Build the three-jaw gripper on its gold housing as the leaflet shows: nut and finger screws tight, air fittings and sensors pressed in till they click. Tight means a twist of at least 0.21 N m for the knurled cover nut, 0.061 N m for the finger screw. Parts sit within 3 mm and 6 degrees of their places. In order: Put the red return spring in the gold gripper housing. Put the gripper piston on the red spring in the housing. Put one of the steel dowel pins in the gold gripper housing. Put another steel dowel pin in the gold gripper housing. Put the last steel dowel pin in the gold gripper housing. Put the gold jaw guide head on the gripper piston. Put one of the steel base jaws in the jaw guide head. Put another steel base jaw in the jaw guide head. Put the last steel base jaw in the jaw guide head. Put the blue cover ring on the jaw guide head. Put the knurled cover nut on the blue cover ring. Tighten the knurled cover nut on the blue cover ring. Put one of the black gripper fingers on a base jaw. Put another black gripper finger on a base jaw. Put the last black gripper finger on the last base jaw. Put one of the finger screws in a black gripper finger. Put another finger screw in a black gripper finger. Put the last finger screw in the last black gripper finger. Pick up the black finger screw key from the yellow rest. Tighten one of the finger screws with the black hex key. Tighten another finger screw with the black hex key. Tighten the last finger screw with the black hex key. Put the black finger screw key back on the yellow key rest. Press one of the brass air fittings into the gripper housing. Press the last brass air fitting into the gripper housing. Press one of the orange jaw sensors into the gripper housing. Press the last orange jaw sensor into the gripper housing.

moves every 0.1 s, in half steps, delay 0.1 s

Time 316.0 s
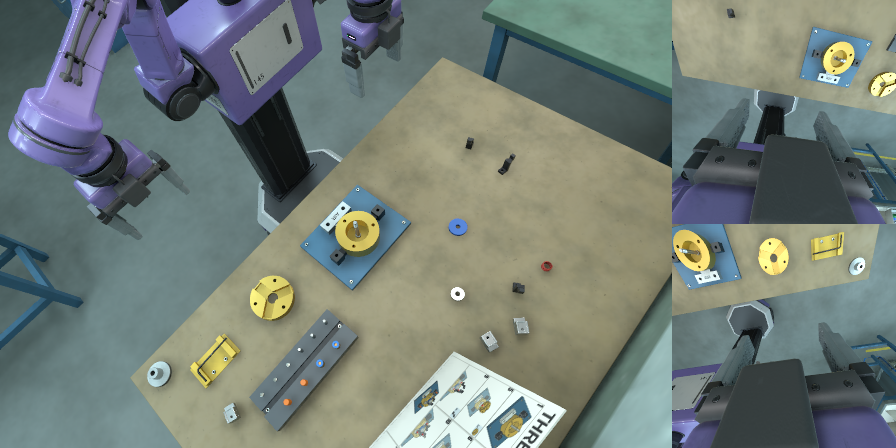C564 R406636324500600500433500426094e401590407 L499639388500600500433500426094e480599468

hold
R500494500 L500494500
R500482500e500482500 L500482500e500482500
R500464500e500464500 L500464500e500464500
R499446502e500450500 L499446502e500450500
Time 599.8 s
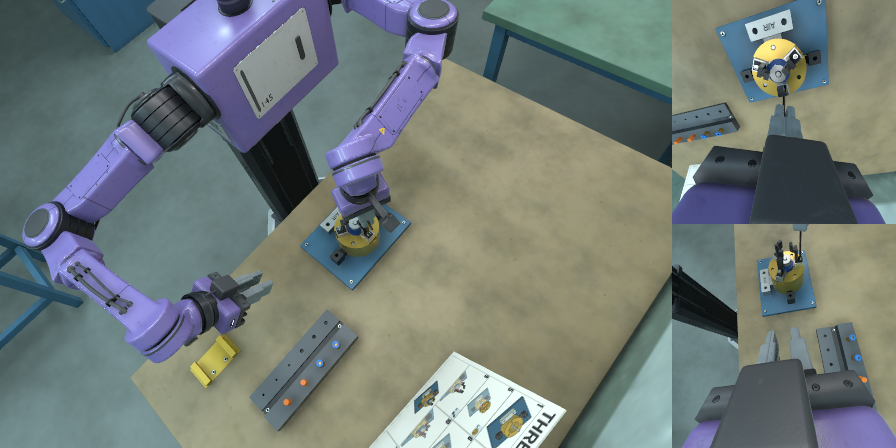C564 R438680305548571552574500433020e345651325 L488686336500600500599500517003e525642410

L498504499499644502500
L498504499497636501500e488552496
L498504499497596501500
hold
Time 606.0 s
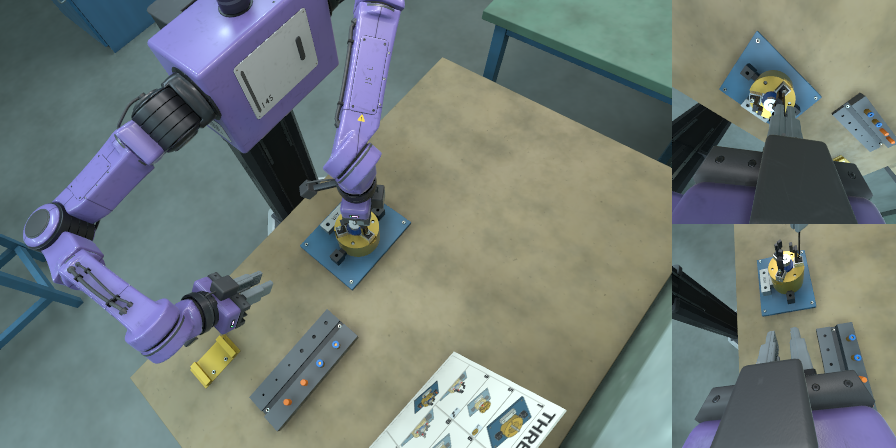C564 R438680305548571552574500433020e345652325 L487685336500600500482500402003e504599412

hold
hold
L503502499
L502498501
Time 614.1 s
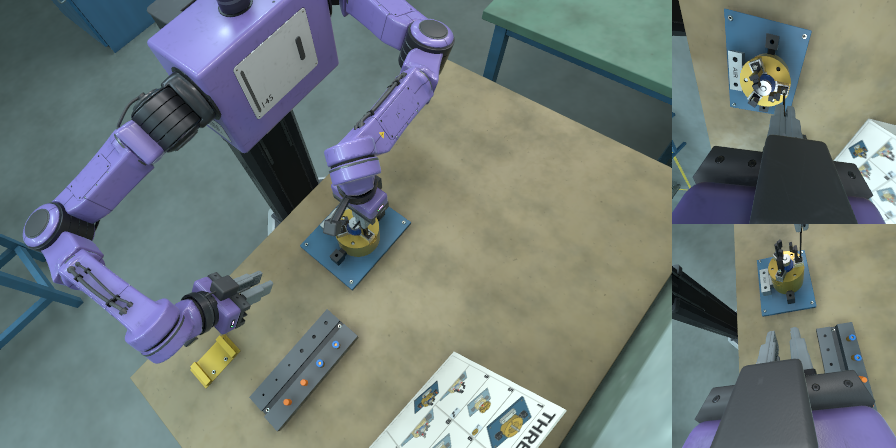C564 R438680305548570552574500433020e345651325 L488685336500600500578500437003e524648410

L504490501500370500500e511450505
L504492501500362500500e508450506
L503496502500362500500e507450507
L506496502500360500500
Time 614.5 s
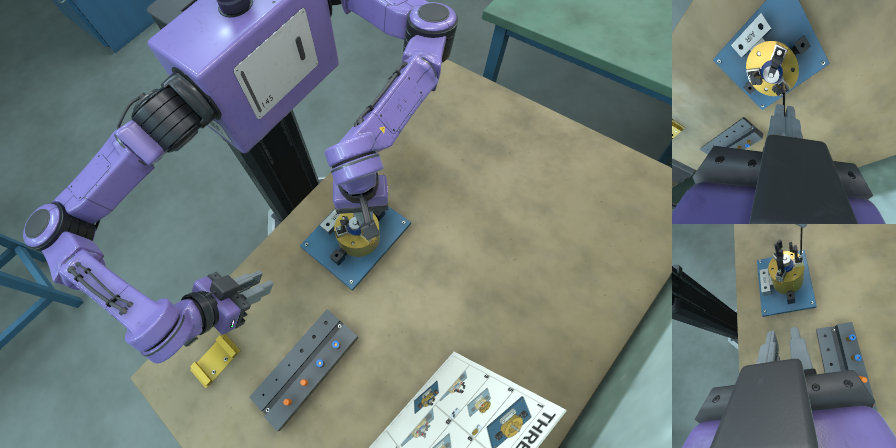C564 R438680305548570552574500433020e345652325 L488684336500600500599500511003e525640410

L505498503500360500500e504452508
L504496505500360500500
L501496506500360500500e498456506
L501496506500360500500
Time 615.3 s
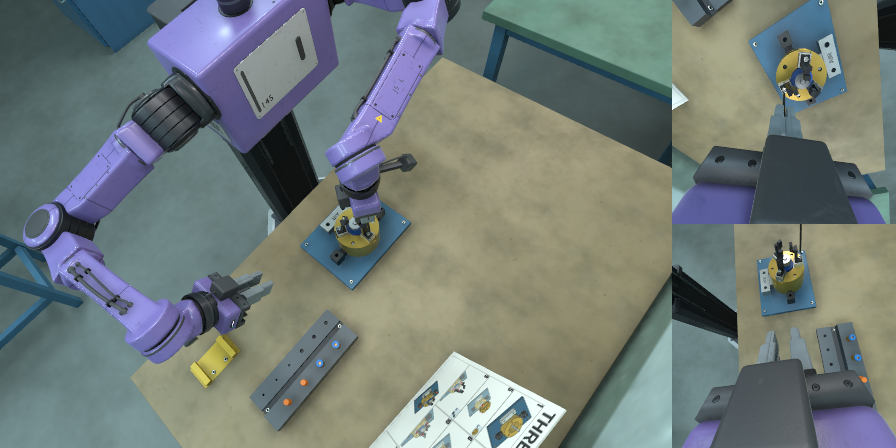C564 R438680305548570552574500433020e345652325 L489683337500600500463500593003e524619413

L498496503500360500500
L496498502500360500500e475452505
L496496502500360500500
L494496501499360502500e466452503
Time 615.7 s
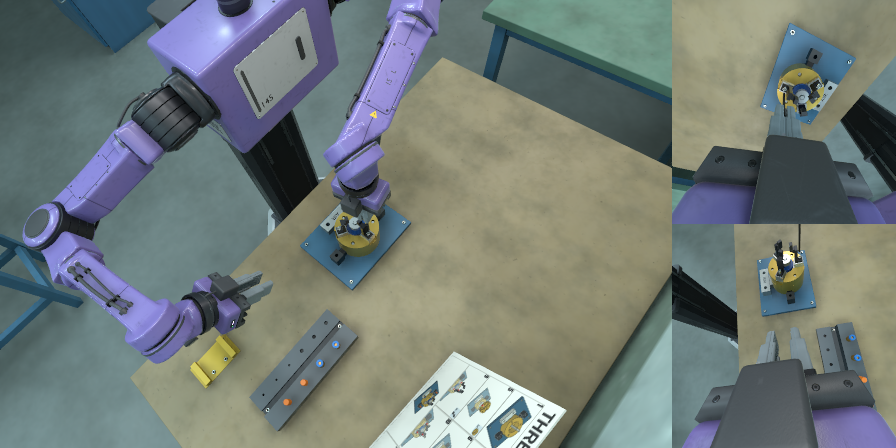C564 R438680305548571552574500433020e345651325 L488683337500600500405500531003e519610413

L497496501499360502500
L497498498500360500500e458458500
L498496496500360500500
L498496496500360500500e452464499
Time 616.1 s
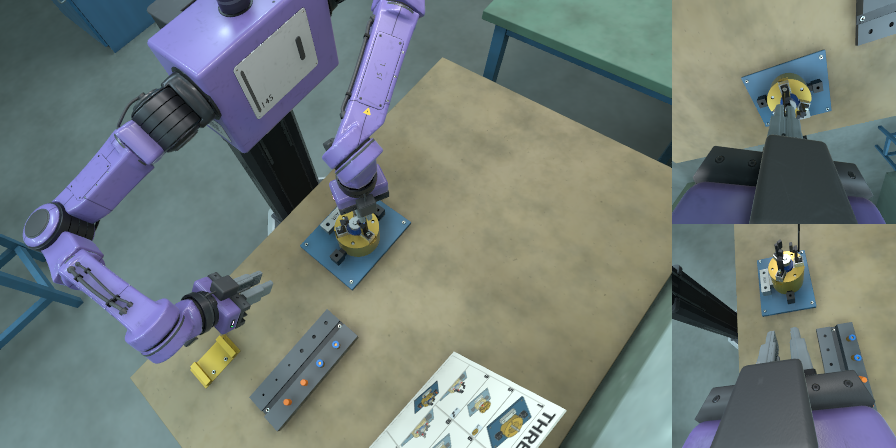C564 R438680305548571552574500433020e345651325 L488682337500600500415500447003e511602413

L498496496500362500500
L499498497500370500500
L499498497500410500500
hold
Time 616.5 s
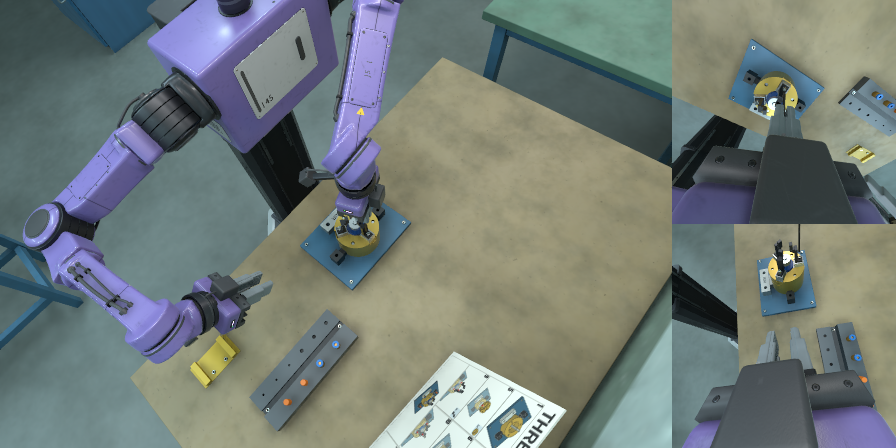C564 R438680305548570552574500433020e345651325 L487682336500600500477500403003e502596413

L500498500500488500500
L502500501
hold
hold
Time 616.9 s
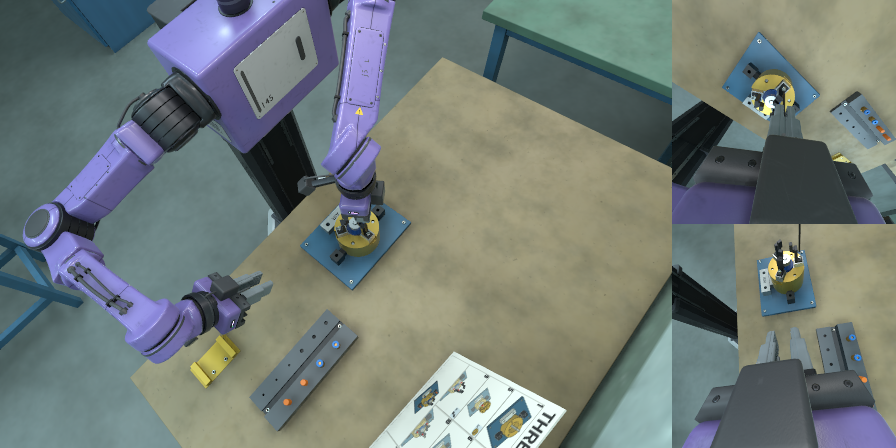C564 R438680305548570552574500433020e345651325 L487682336500600500482500402003e502596413

hold
L504504501
L509508501497500501500e513504502
L509514501
L503516502
L501516503500502500500
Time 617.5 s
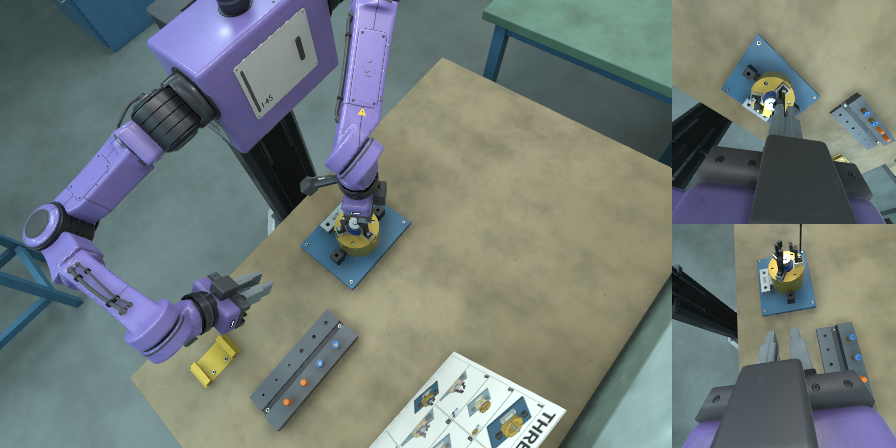C564 R438680305548570552574500433020e345651325 L488683336500600499482499402003e503597413

L497512501
L500510500
L500510500
L502508501
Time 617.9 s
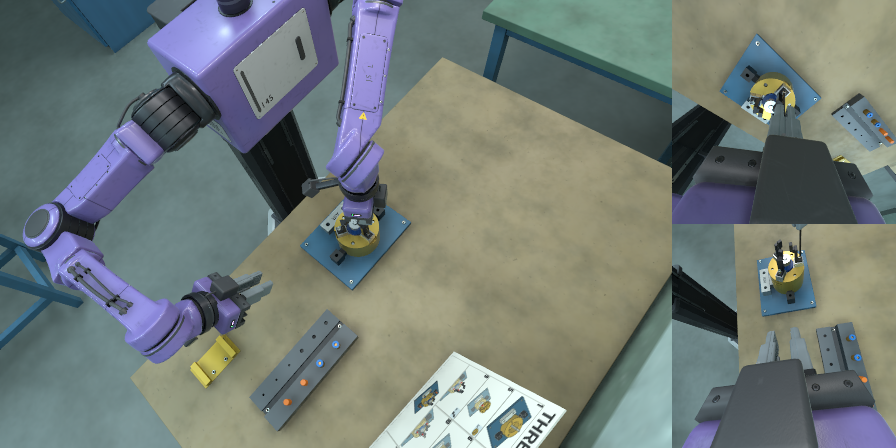C564 R438680305548570552574500433020e345651325 L488686336500600499481499402003e503598413

hold
hold
hold
L500502500
L502498501
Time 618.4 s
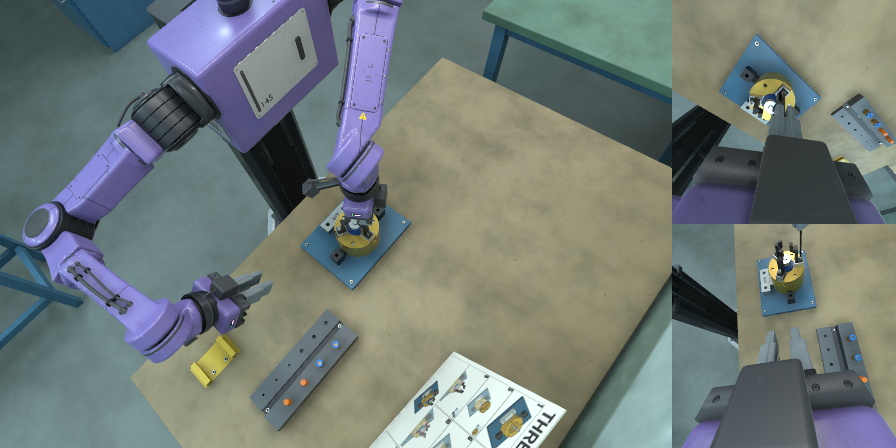C564 R438680305548570552574500433020e345651325 L488686337500600499481499402003e503598413

hold
L503498499
L503502499
L500506500
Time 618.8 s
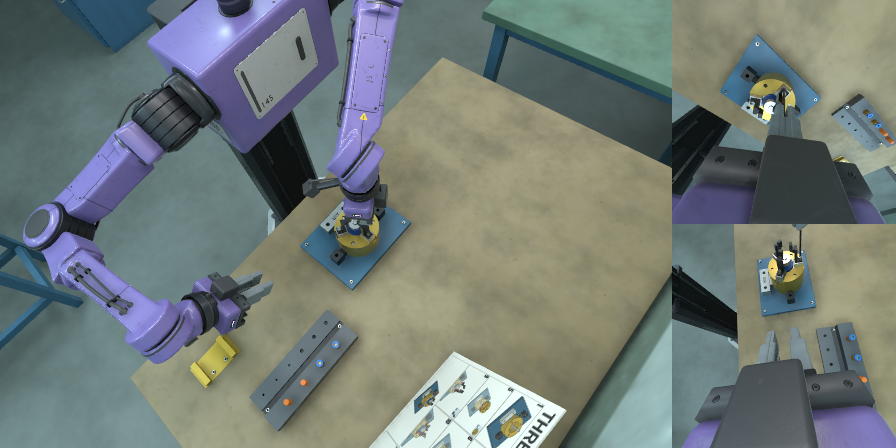C564 R438680305548570552574500433020e345651325 L488685336500600499481499402003e503597413

L500508500
hold
hold
hold
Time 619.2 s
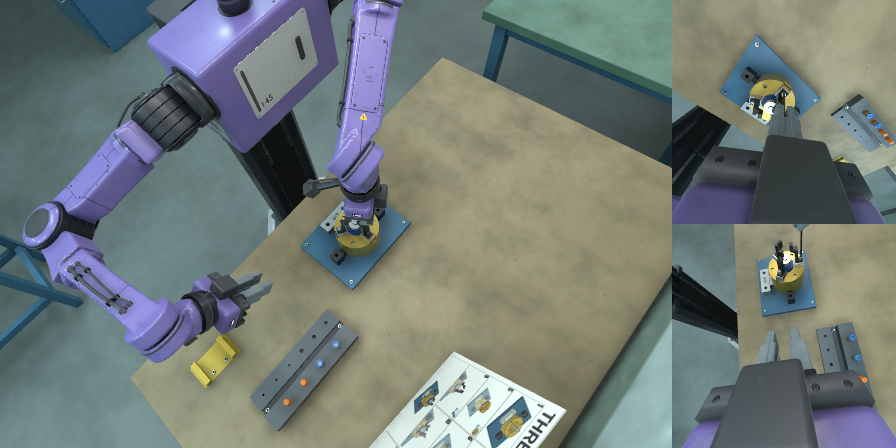C564 R438680305548571552574500433020e345651325 L489686336500600499481499402003e503598412

L500502500
L500498500
hold
L497498501
L497502501
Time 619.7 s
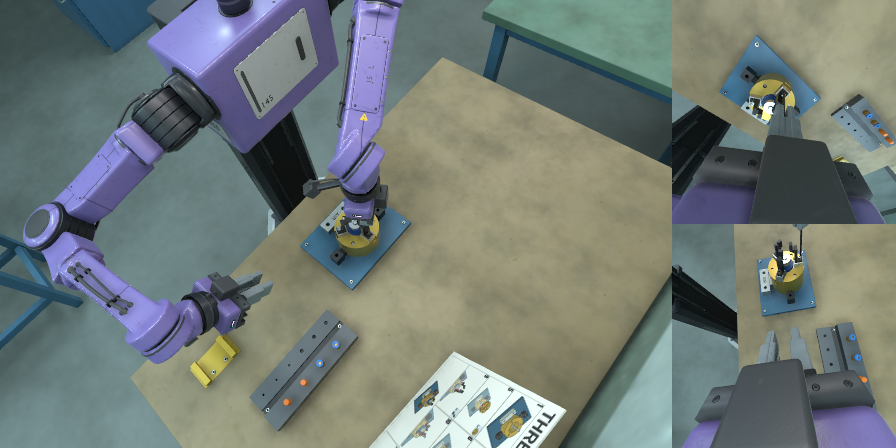C564 R438680304548570552574500433020e345651325 L489685336500600499481499402003e503598413

L497506501
L500508500
hold
hold
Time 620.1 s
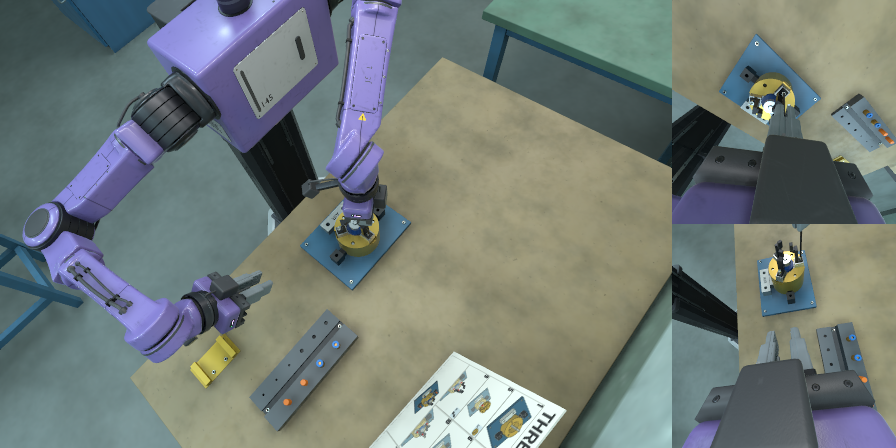C564 R438680305548571552574500433020e345651325 L488686336500600499481499402003e503598412

L500502500
L500498500
L501498503
hold
L501502503
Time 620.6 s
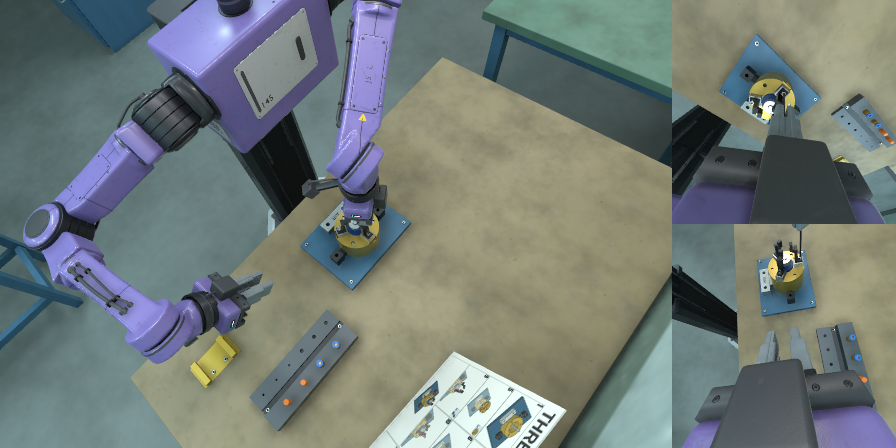C564 R438680304548570552574500433020e345652325 L488686336500600499481499402003e503597413

L501506503
hold
hold
hold
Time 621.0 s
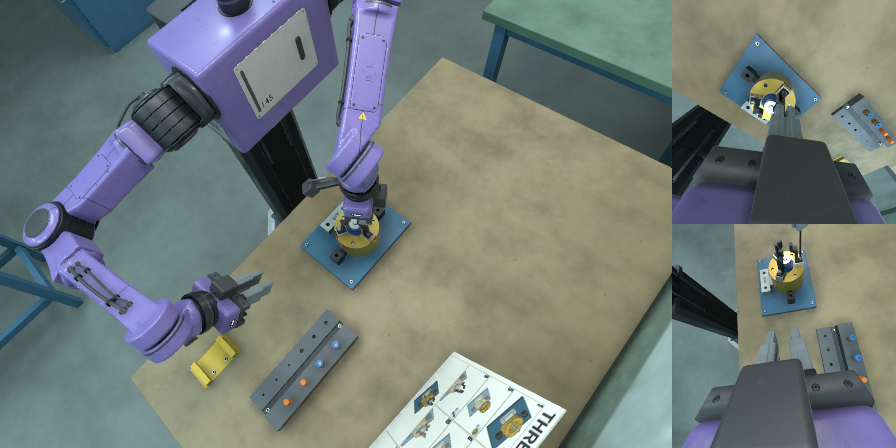C564 R438680305548571552574500433020e345651325 L488686337500600499481499402003e503597413

L500502500
L502498501
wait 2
L502502501
L501506498
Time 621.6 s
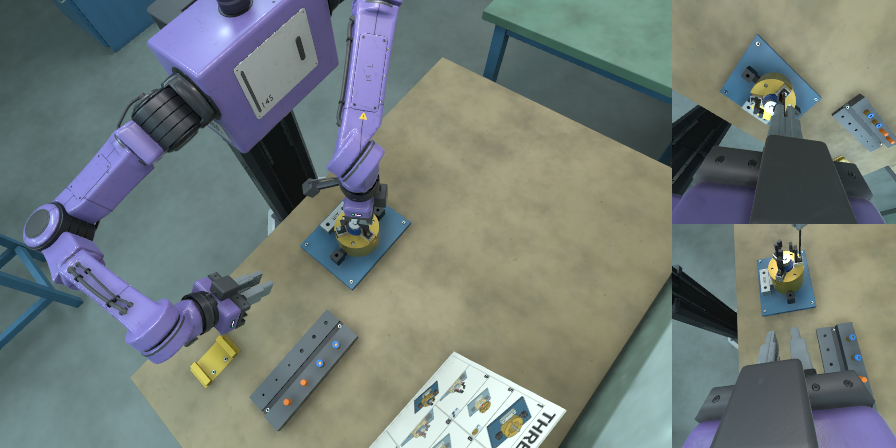C564 R438680305548570552574500433020e345651325 L488685337500600499481499402003e503597413

L500508500
hold
hold
hold
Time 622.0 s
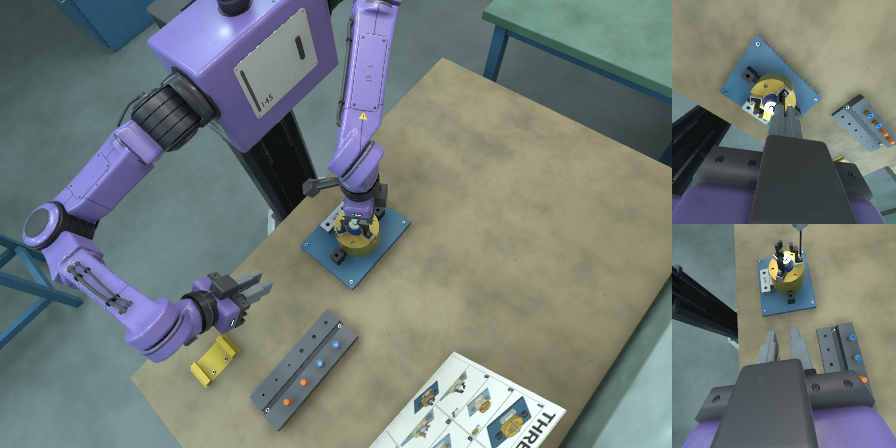C564 R438680305548571552574500433020e345651325 L488686337500600499481499402003e503597413

L501502498
L501498498
hold
L499498497
L498502499
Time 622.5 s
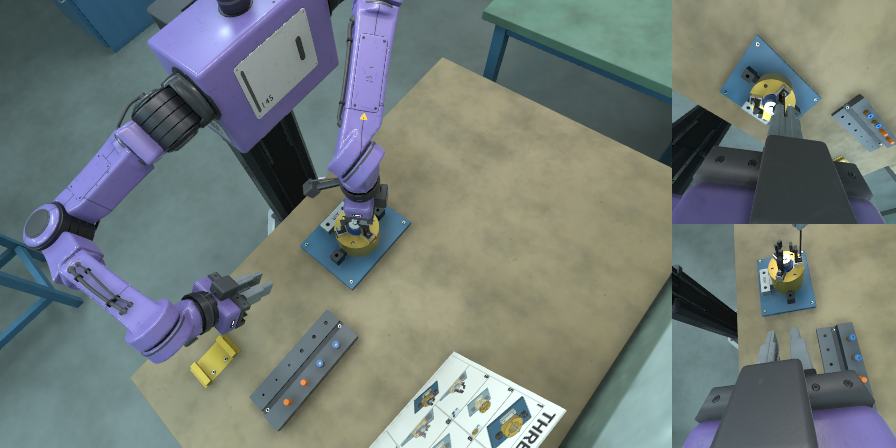C564 R438680304548570552574500433020e345651325 L489686336500600499481499402003e503597413

L498506499
L500508500
hold
hold
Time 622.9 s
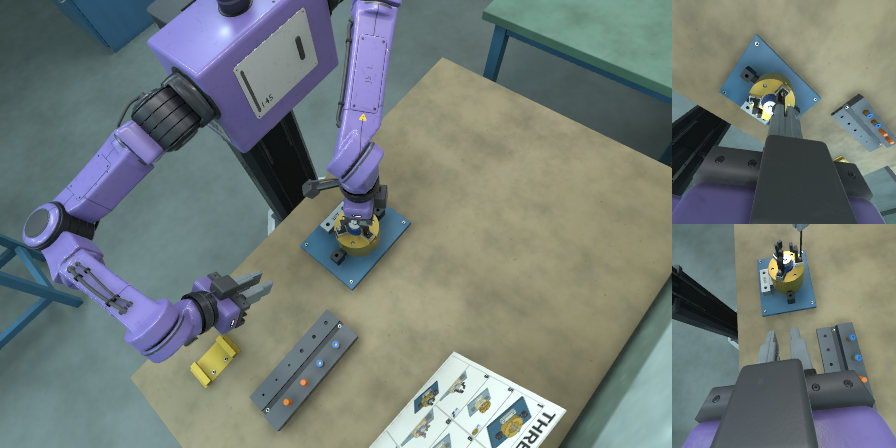C564 R438680305548571552574500433020e345651325 L488686336500600499481499402003e503597412

L500506500500546500500e524516500
L501506503501592498500
L501508503500626500500
L501508503502634501500e552538499
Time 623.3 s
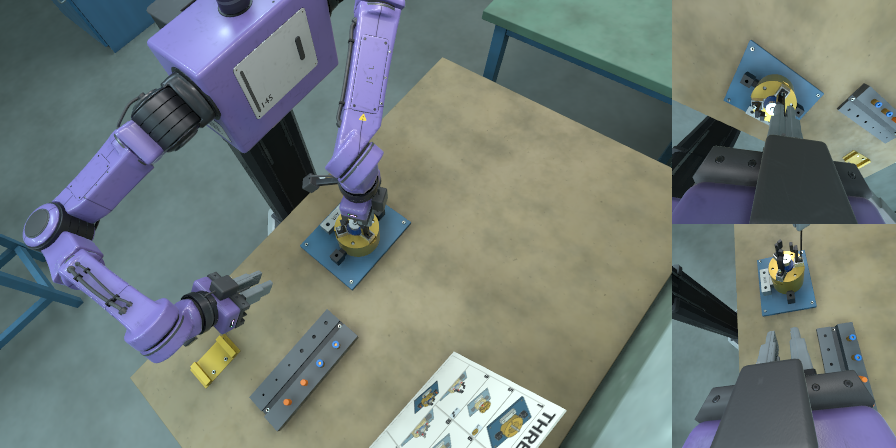C564 R438680305548570552574500433020e345652325 L488686336501600499450499413003e507600413

L501508503503636499500e550544498
L501508503503636499500e548548497
L502508501503636499500e543550498
L502506501503634499500e538550497
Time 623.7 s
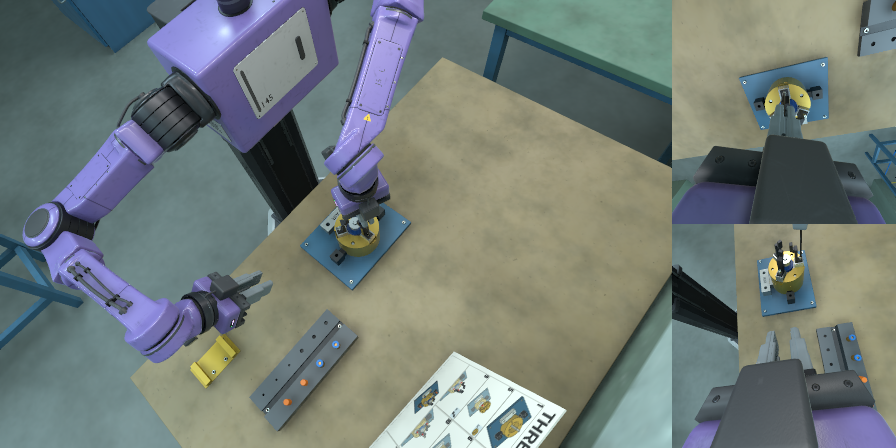C564 R438680305548571552574500433020e345651325 L488686336501600499405500469003e514605413

L502506501503634499500
L502508501503636499500
L501508503502636501500e527550497
L501508503500636500500e528556498
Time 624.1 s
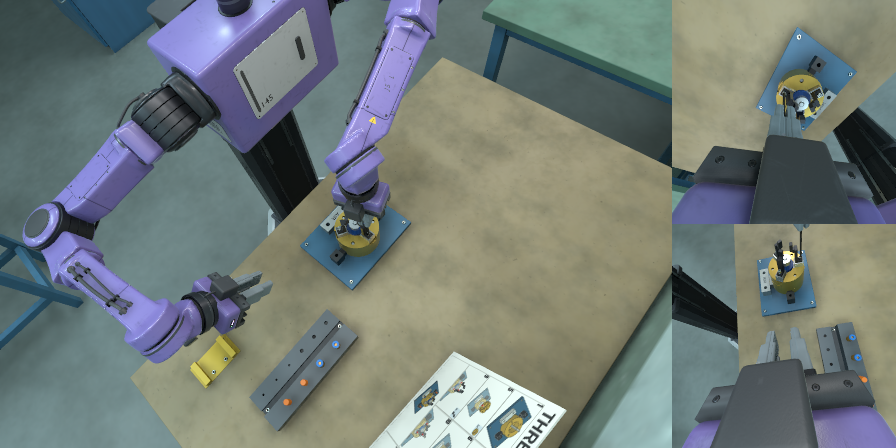C564 R438680305548570552574500433020e345651325 L488686336500600499418501558003e521615412

L502506501500634500500e524554497
L502506501501636498500
L502506501501636498500e515552496
L502506501501636498500
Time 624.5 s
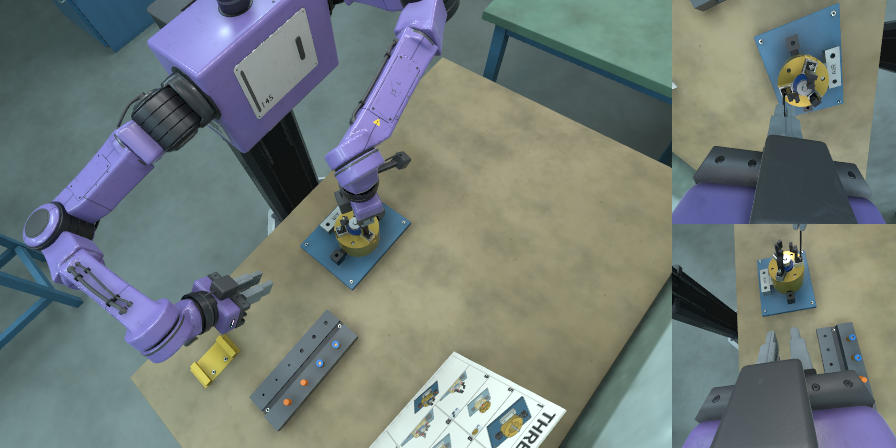C564 R438680305548571552574500433020e345651325 L488686336500600499488501599003e525624412

L502506501502634501500e511556495
L502506501502634501500
L500506500502636501500e505554496
L499506502500636500500
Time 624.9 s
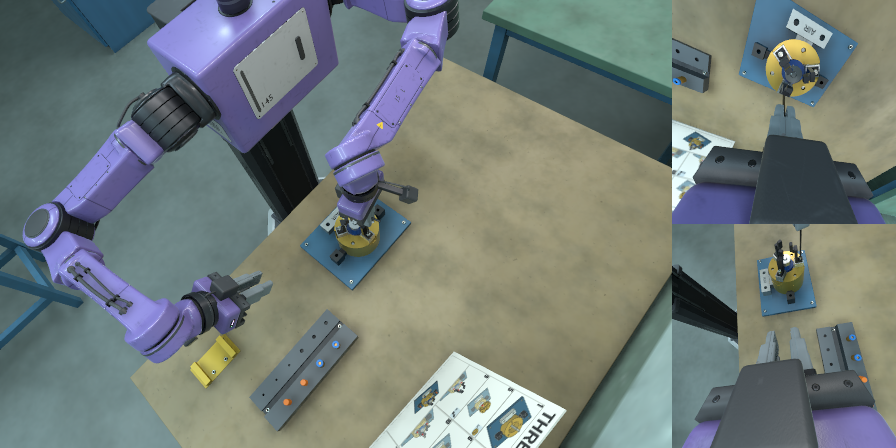C564 R438680305548571552574500433020e345651325 L488686336500600499557501583003e526630412

L499506502500636500500e501552496
L500506500500634500500
L500502500500634500500e495552497
L500502500500632500500
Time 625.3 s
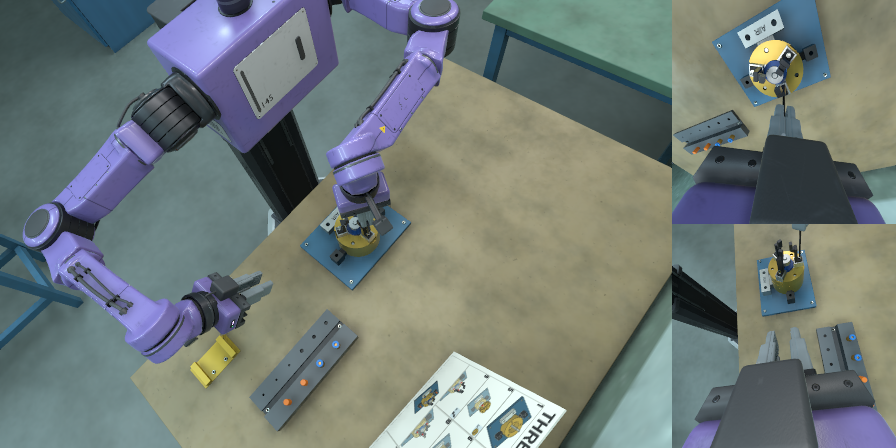C564 R438680305548570552574500433020e345651325 L488686336500600500600500503003e526641411

L500502500498616499500
L502502501500594500500e494534498
L502502501500568500500
L502502501500548500500
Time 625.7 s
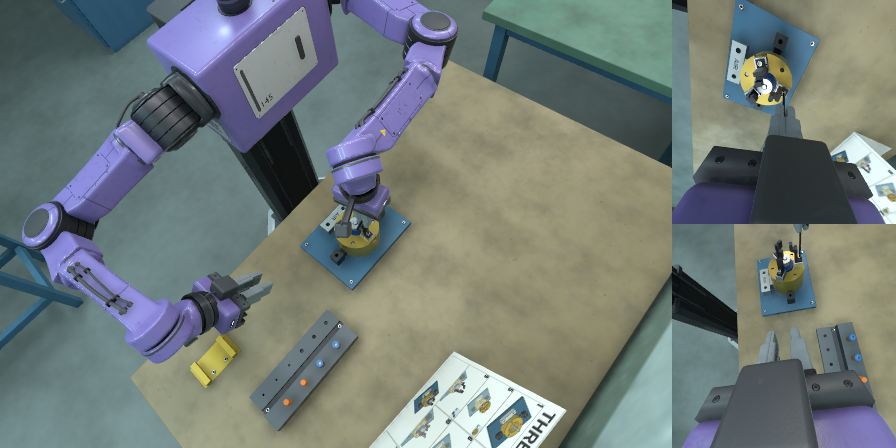C564 R438680305548570552574500433020e345652325 L488686336500600499579500439003e525647411

L502502501500528500500
hold
hold
L502502501501500498500
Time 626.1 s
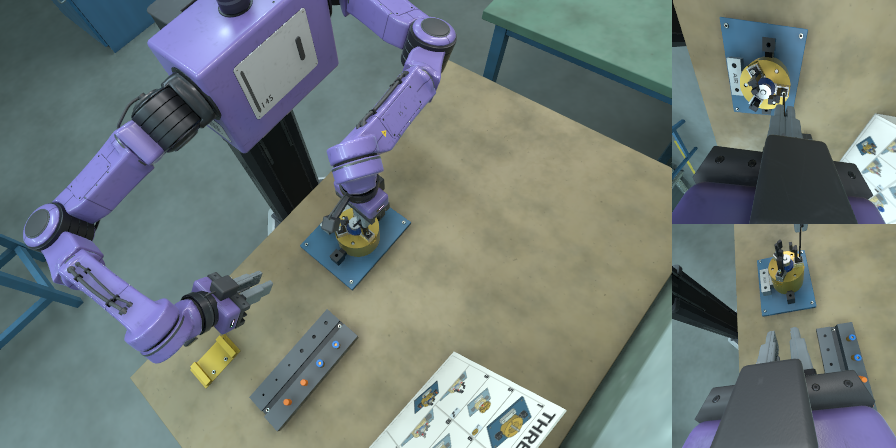C564 R438680305548570552574500433020e345652325 L488686336499600499568500427003e525648411

hold
L502502501501498498500
L502502501501490498500
L502502501500482500500
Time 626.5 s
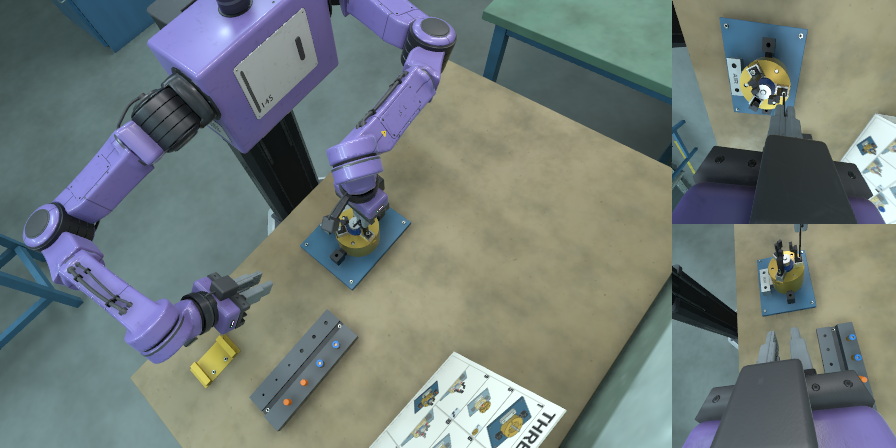C564 R438680305548570552574500433020e345652325 L488686336500600499569500428003e525648411

L502502501500476500500
L502502501500476500500
L502498501501482498500
L502496501
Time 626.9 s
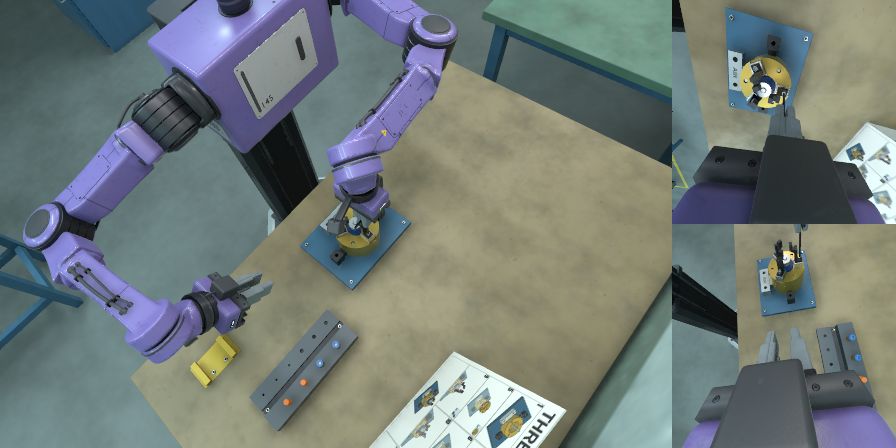C564 R438680305548570552574500433020e345652325 L488686336500600499578500437003e525647411

L500492500
L500488500500500500500
hold
hold
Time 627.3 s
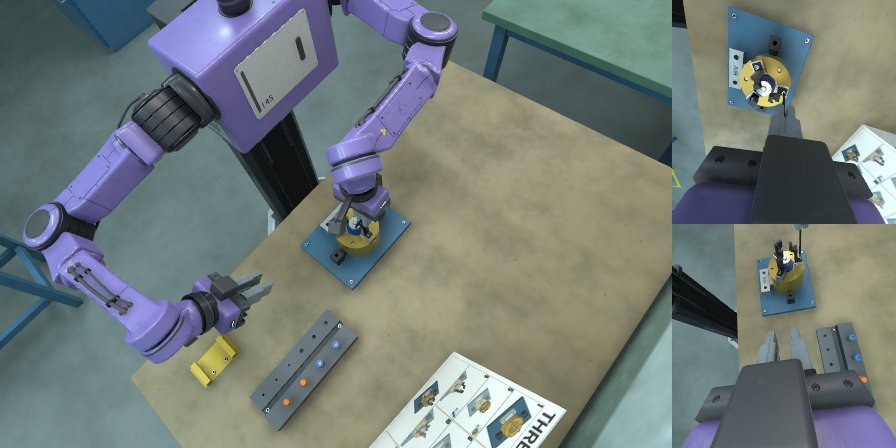C564 R438680305548570552574500433020e345652325 L488685336500600500579500439003e525645411

hold
hold
L500496500500492500500
L502490501500480500500e500496500
L502480501500456500500
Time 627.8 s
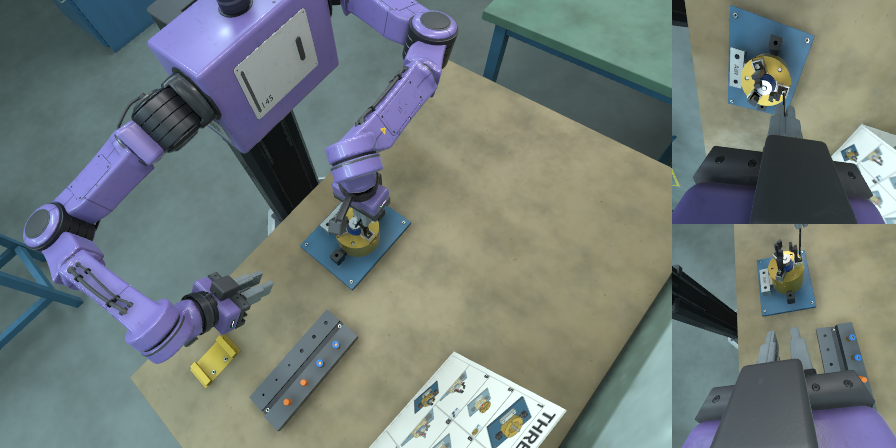C564 R438680305548570552574500433020e345652325 L488684336500600500581500441003e525644411

L502470501500432500500
L500460500500406500500e504440505
L499454502500388500500e501430506
L496454502500376500500e497430505
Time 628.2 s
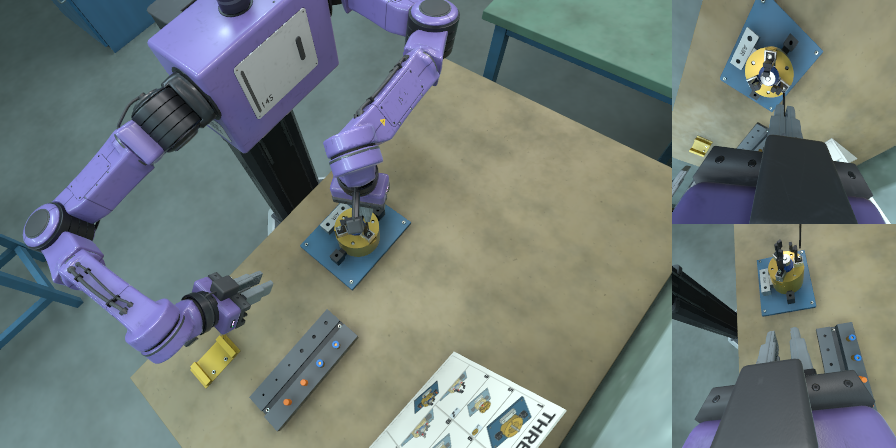C564 R438680305548570552574500433020e345651325 L488679336500600499598500482003e526638411

L493460503500368500500e493426507
L488470504500364500500e488430506
L482480505499362502500e487434508
L479488505499362502500e484438509
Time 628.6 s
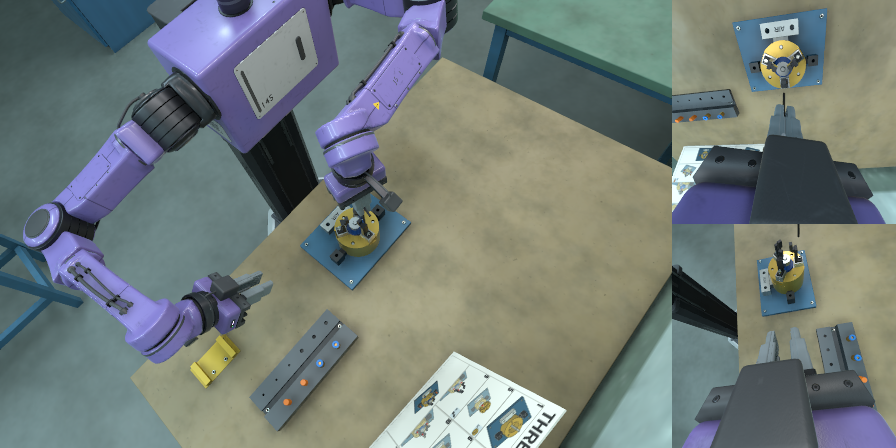C564 R438680305548570552574500433020e345651325 L487672337500600500581500559003e525625412

L478494507499362502500e481442506
L477498506502364501500e474442506
L475500507502364501500e469444506
L474500506502364501500e465444505
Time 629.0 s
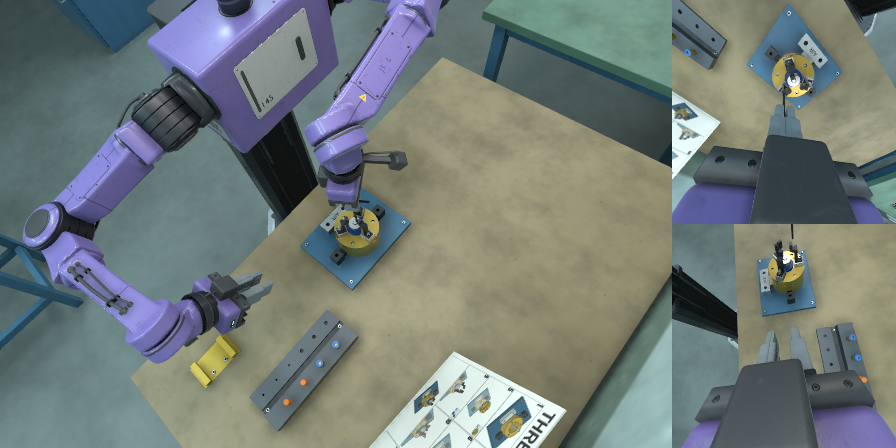C564 R438680305548571552574500433020e345651325 L482672338500600500498500600003e520612413

L475498507500362500500e464444507
L475498507500362500500e458444508
L475498507500362500500e454446507
L475500507499364502500e450448509
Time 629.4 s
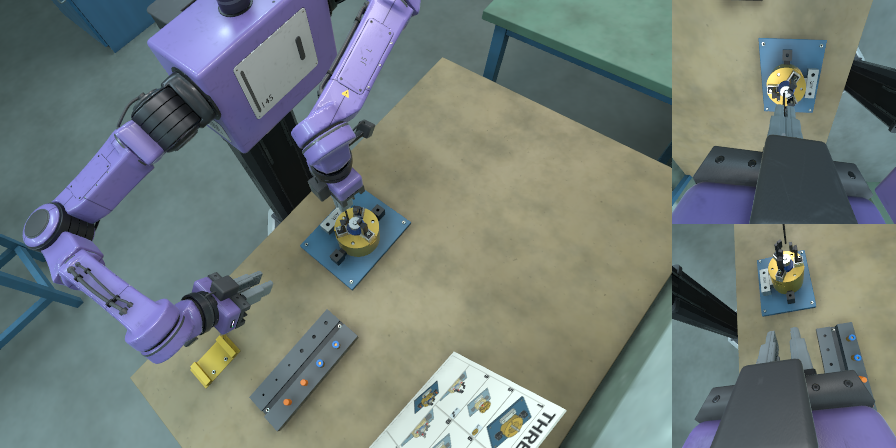C564 R438680305548570552574500433020e345651325 L478671339500600500430500571003e515604414

L477500506499364502500e445450509
L478504504499362502500e444456507
L481506504500362500500e441462505
L485514504500362500500e458478500
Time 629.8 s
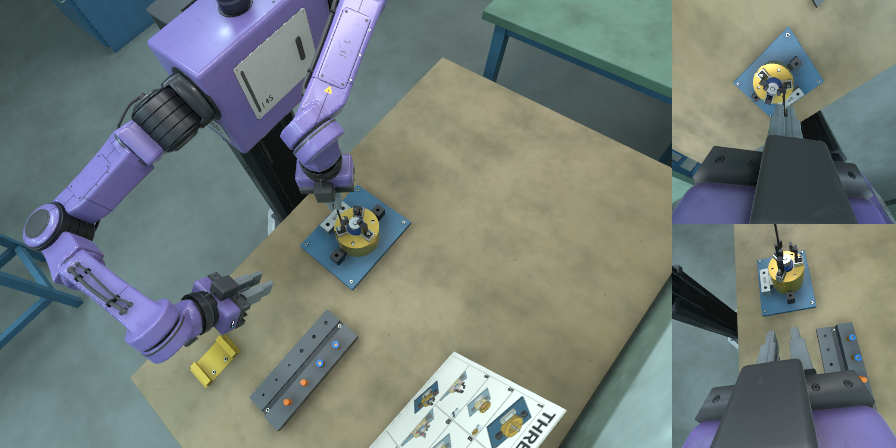C564 R438680305548570552574500433020e345651325 L473672340500600500401500483003e502594416

L488520504499364502500e481494496
L493528503499368502500e500508493
R502500501 L497532501499374502500e501512491
L500530500499390502500e501510491
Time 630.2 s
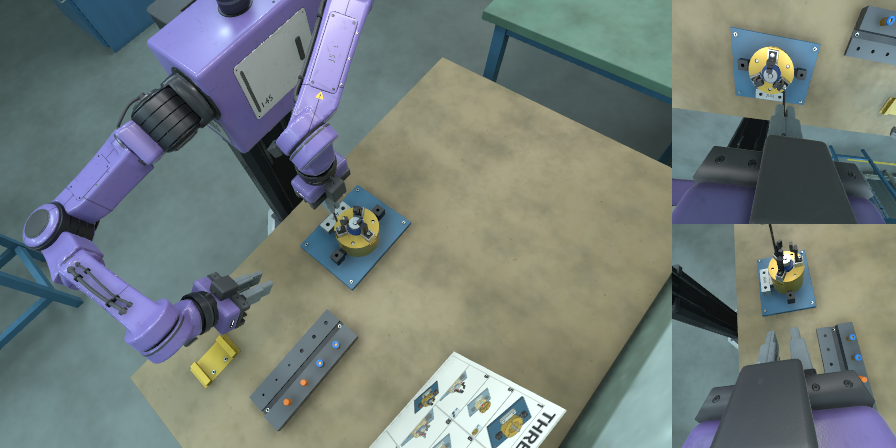C564 R438680305548570552574500433020e345651325 L472676341500600500438500422003e500593415

L500524500499410502500e500508493
L499518502500438500500e506508495
L499512502500460500500e512512494
hold
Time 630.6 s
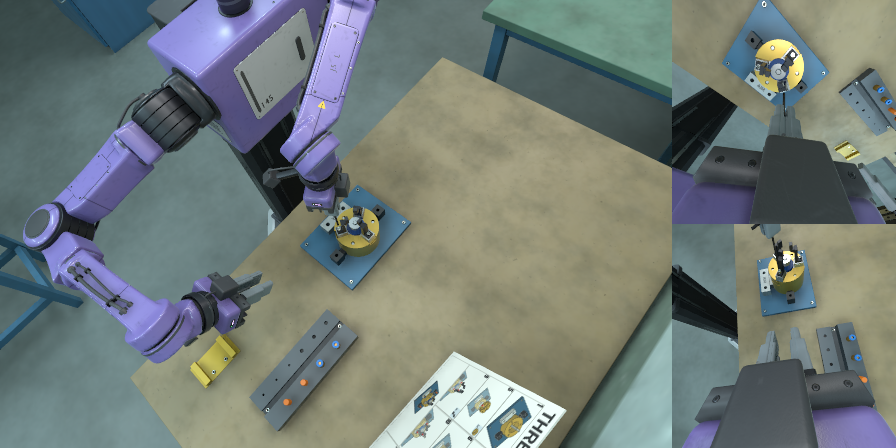C564 R438680305548570552574500433020e345652325 L472680341500600500485500401003e500595414

hold
L500500500500498500500
hold
hold
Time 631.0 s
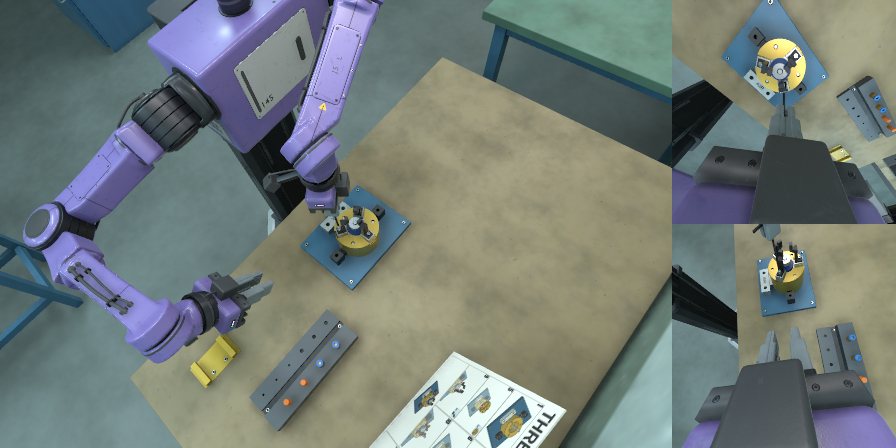C564 R438680305548570552574500433020e345652325 L472681340500600499491499400003e501596413

hold
hold
L502504501500486500500
L502510501502470501500
L500516500502456501500e499506494
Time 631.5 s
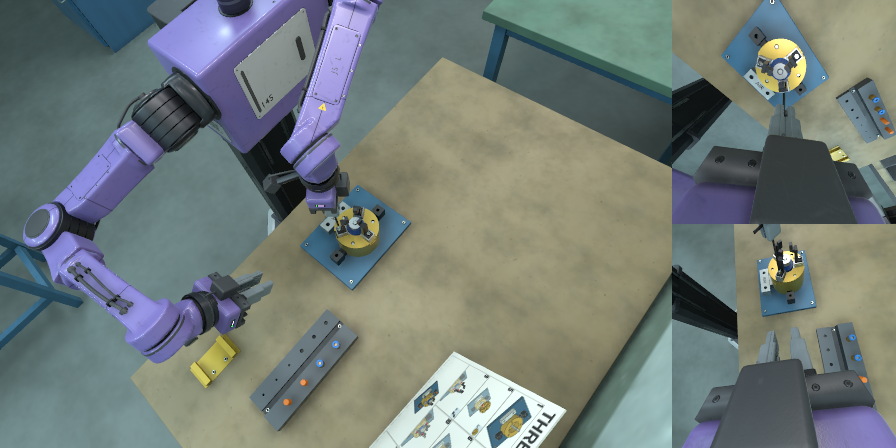C564 R438680305548571552574500433020e345652325 L472681341500600500499500400003e500595413

L500518500500452500500e505510493
L500516500500458500500e509512494
L502512501500468500500e502506497
L502510501500482500500
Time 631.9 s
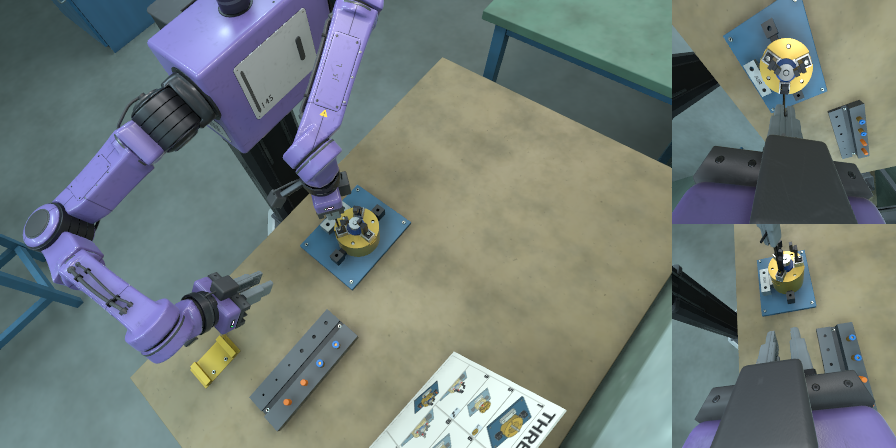C564 R438680305548570552574500433020e345652325 L472684340500600500525500403003e501597412

L500510500
L500508500
hold
hold
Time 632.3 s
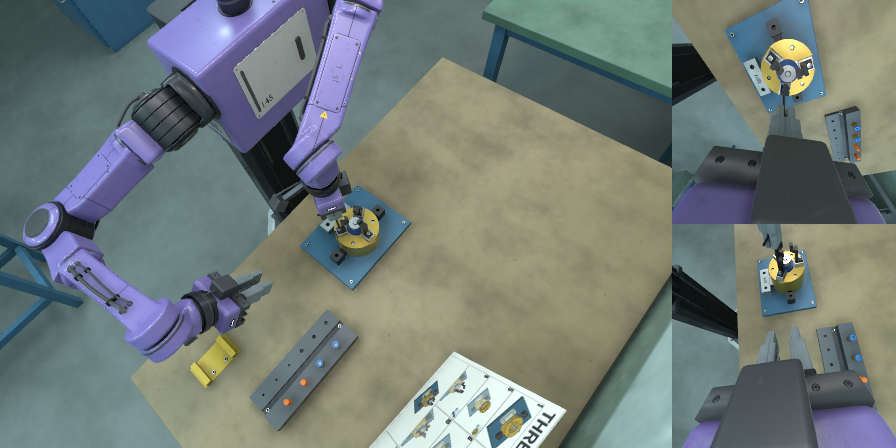C564 R438680305548571552574500433020e345652325 L472685340500600500528500404003e501597412

L500502500
L500498500
L500496500
L502498501
L502502501
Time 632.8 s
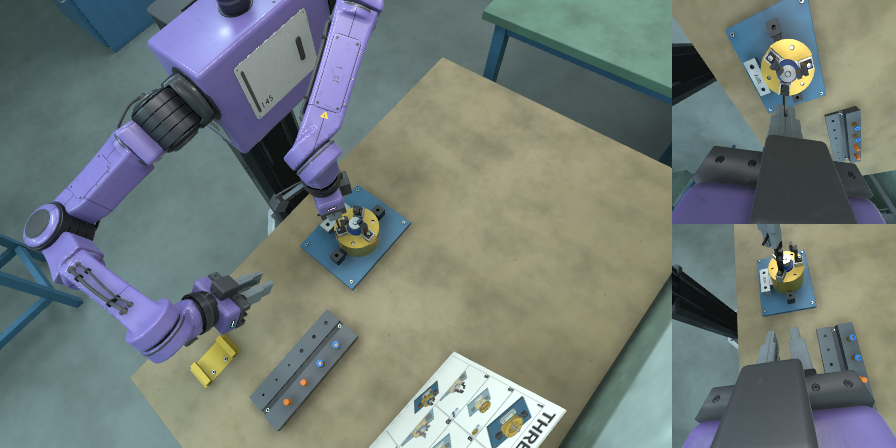C564 R438680305548570552574500433020e345652325 L472685340500600500528500404003e501597412

L502508501
L500508500
hold
hold
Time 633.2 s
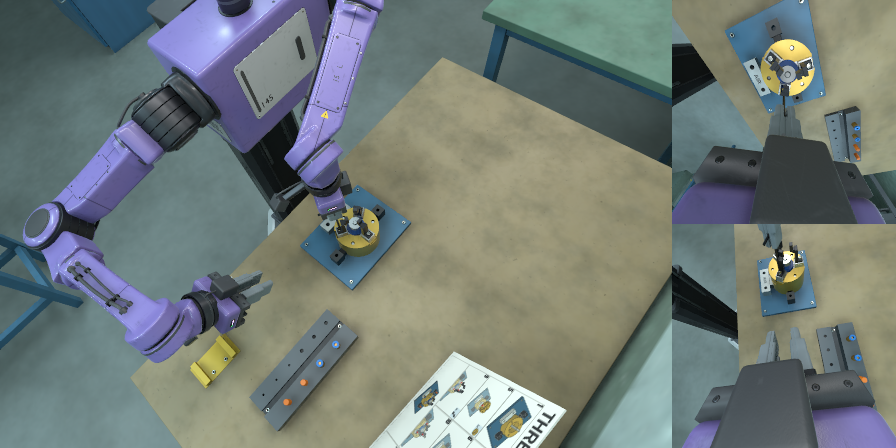C564 R438680305548571552574500433020e345652325 L472685340500600500528500404003e501597412

L500502500
L500498500
L498496499
hold
L498502499
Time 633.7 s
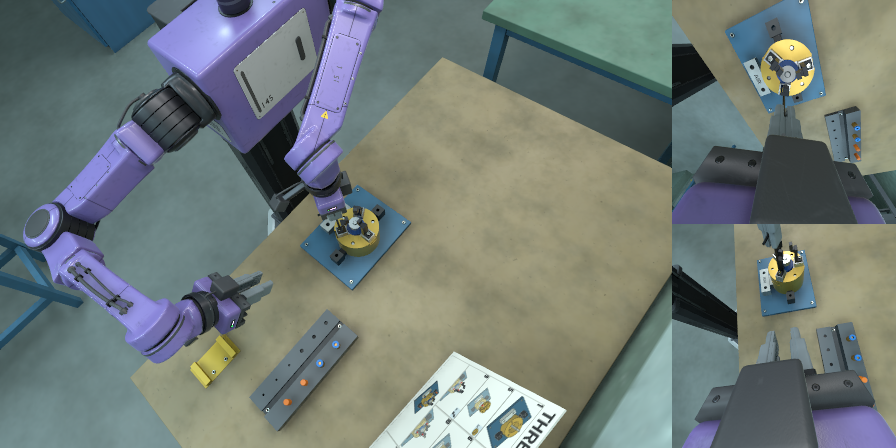C564 R438680305548570552574500433020e345652325 L472685340500600500528500404003e501597412

L500508500
L500510500
hold
hold
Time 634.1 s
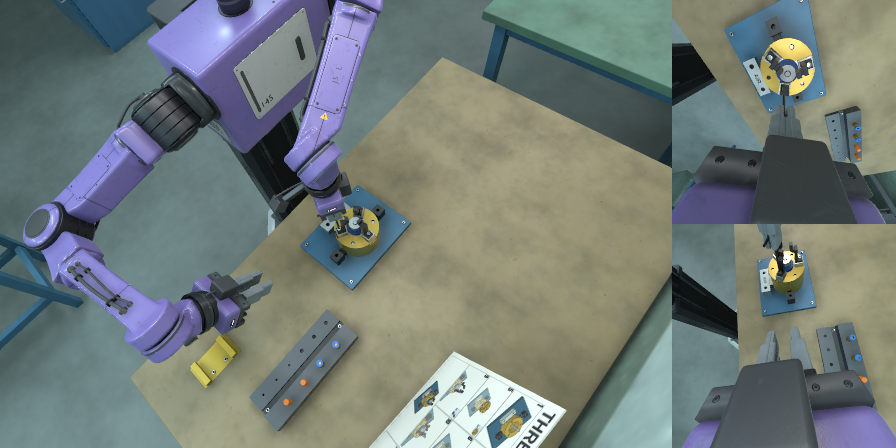C564 R438680305548570552574500433020e345652325 L472686340500600500528500404003e500597412

L500502500500546500500e523514499
L499502502500594500500
L500502500500628500500e552542495
L502502501501636503500
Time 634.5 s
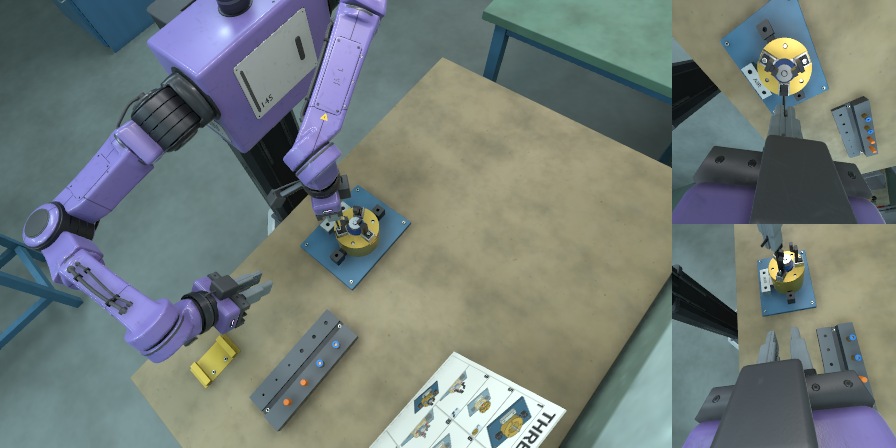C564 R438680305548570552574500433020e345651325 L472686340500600500504500400003e503599411

L502502501501638503500e551550494
L500502500500638500500e546552493
L500502500500638500500
L500502500500638500500e536556493
